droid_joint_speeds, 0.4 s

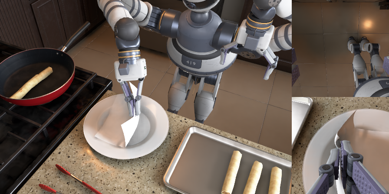R joints 155 17 62 74 123 55 33, 571 -18 1014, 47 34 -82, 34 -92 -19, 2. L joints 170 45 76 93 -48 -114 52, 334 230 1086, 0 0 -100, 0 -100 0, 120. Torso joints 376. Camera 1048 256 1606, -64 -32 -70, -45 89 0

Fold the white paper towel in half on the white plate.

[0.17, 0.08, -0.15, 0.35, -0.21, -0.29, 0.38, 0.96, 0.00, 0.00, 0.00, 0.00, 0.00, 0.00, 0.00, 0.00, 0.000]
